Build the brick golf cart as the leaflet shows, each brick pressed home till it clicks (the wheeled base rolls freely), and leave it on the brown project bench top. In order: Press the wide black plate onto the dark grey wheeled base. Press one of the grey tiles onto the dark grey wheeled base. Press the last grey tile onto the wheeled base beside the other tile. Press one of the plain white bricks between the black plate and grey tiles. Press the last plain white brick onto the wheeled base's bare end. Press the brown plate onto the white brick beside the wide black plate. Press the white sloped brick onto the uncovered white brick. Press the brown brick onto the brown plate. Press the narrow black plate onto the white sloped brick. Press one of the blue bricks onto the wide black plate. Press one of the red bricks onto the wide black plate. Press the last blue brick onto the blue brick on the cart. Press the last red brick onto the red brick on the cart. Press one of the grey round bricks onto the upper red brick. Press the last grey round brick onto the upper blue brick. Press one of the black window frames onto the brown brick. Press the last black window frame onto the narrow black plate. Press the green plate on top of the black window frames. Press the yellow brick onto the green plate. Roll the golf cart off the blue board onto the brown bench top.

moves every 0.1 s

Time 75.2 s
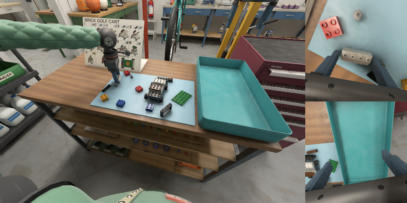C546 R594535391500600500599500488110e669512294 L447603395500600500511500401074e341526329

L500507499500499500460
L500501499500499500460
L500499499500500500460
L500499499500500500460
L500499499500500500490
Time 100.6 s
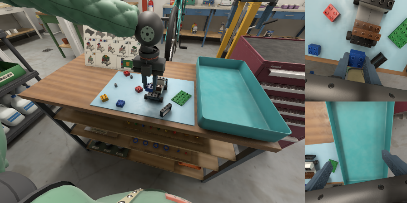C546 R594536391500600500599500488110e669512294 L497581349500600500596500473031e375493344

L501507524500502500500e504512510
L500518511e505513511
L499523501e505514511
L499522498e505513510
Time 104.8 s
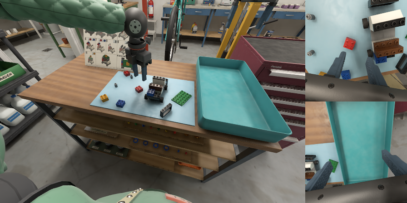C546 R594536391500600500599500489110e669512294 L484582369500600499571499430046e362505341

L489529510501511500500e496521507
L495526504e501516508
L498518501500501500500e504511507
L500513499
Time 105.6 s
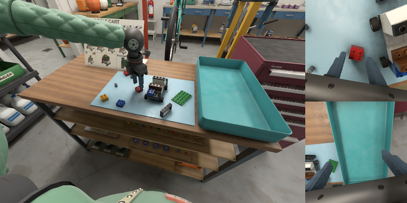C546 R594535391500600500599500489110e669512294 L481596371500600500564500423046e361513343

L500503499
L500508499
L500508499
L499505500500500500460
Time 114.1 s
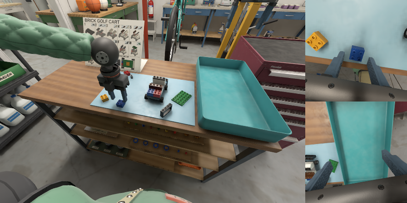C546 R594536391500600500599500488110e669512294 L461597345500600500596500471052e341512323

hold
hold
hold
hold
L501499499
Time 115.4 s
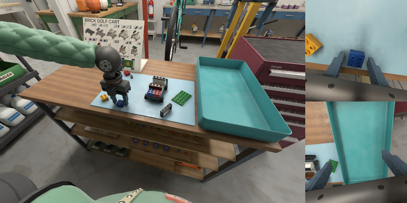C546 R594536391500600500599500489110e669512294 L461604345500600499595500470039e342514326

L499500499501500500460
L500499499501500500469
L500498499
L500491499e502495500
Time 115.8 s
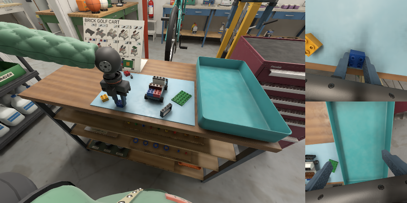C546 R594536391500600500599500488110e669512294 L461603345500600500595500470031e341515326

L502482500e503491499
L511471502e511483504
L524463505
L542462509
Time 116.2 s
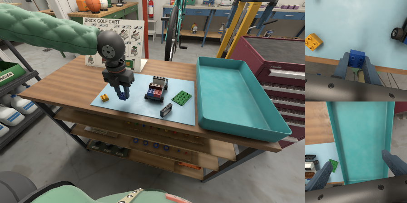C546 R594535391500600500599500488110e669512294 L468591347500600500595500470031e346507327

L556464513e554468534
L561470514e561470536
L556479513e556479531
L542493509e543491526
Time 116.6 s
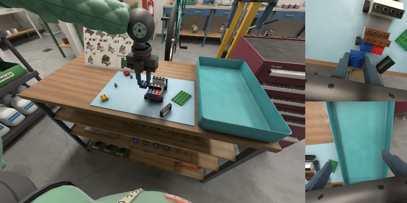C546 R594536391500600500599500489110e669512294 L493580353499600500595501470031e368494340

L526505505e529501520
L510511502e514507513
L501512500e506508509
L498512499e504510508
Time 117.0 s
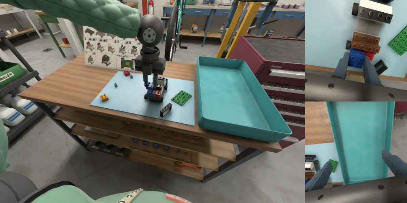C546 R594535391500600500599500489110e669512294 L497585354500600500595500470031e376494345

L499510499e504508507
L500506499e503506505
Le502504504
hold
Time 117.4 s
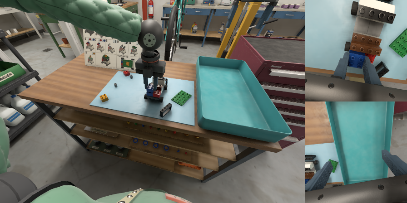C546 R594536391500600500599500488110e669512294 L497587354500600500595500470031e377495346

L498499499
hold
hold
hold
L498499499
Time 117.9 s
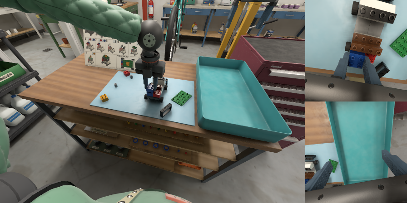C546 R594536391500600500599500489110e669512294 L497587354500600500595500470031e377495346

hold
hold
hold
L500499501500499500500
L500499502
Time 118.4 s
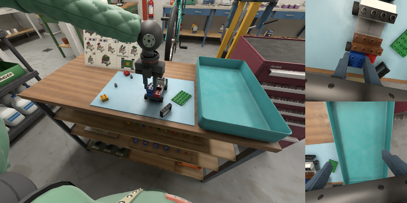C546 R594536391500600500599500489110e669512294 L497588354500600500595500470031e377495346

L500500501
L499500500
L499503499
L499505499
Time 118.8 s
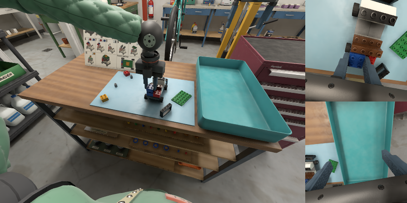C546 R594536391500600500599500488110e669512294 L497588355500600500596500471031e377496346

L499507499
L499508499
L499504499
L499500499
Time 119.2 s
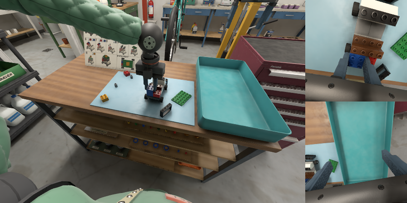C546 R594536391500600500599500489110e669512294 L497589355500600500596500471031e377497347

hold
hold
hold
hold
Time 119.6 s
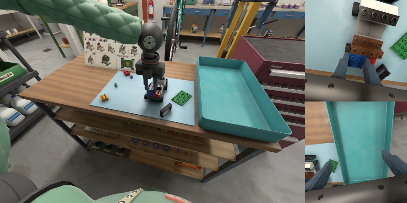C546 R594536391500600500599500489110e669512294 L497589355500600500596500471031e377497347

hold
hold
hold
L499500499500500500510
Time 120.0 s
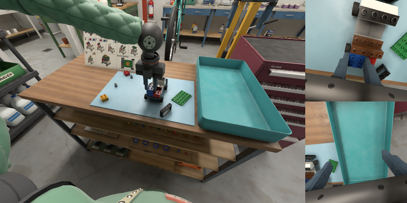C546 R594536391500600500599500489110e669512294 L497589355500600500596500471031e377497347

hold
hold
hold
L499495499
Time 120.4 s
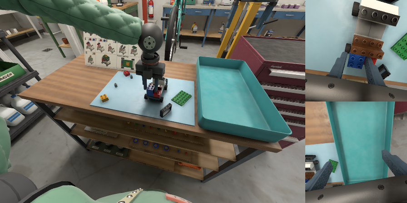C546 R594536391500600500599500489110e669512294 L497590355499600500596500471041e377497347

L499485499e500496498
L497478501500501499500e497493494
L492482509500503499500e492500495
L485489519500506500505
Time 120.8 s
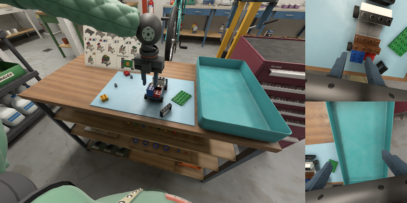C546 R594536391500600500599500489110e669512294 L496583357500600500595500468041e374494344

L476493532500511500500
L469495542500514500500
L466501545500515500500e478521496
L466506545501515500500e483519497
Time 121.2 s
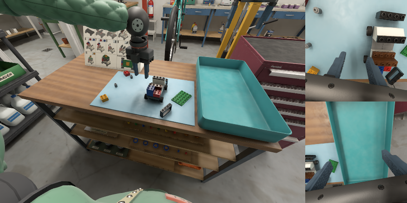C546 R594536391500600500599500489110e669512294 L486581371500600500589499454046e364502341

L467509545501515500500
L468510545501515501500
L467512546500515501500
L468514544500515500500e494520504
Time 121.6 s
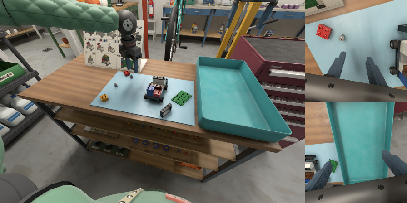C546 R594536391500600500599500489110e669512294 L471587393500600499574500433046e358511340

L468516543501514500500e495518504
L472515537501513500500e498517505
L479517527501510500500e501516507
L488515516501506500500
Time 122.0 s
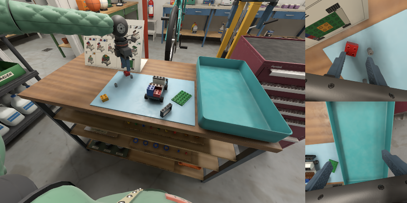C547 R594535390500600500599500489110e669512293 L459594409500600499560499420046e355517340

L495508507
hold
hold
hold
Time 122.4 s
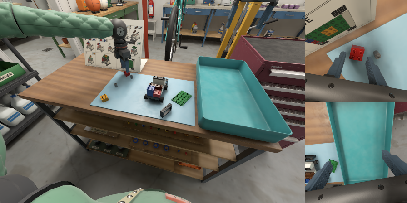C547 R594536390500600500599500489110e669512293 L458597411500600500559500419046e355518340

L500499499
hold
L501499499
hold
hold
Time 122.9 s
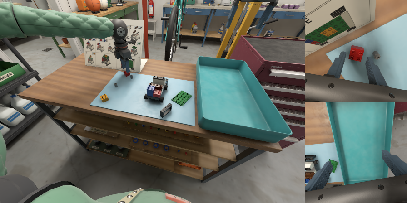C547 R594536390500600500599500488110e669512293 L458597411500600500559500419046e355518341

hold
L500503499
L500508499
L500508499
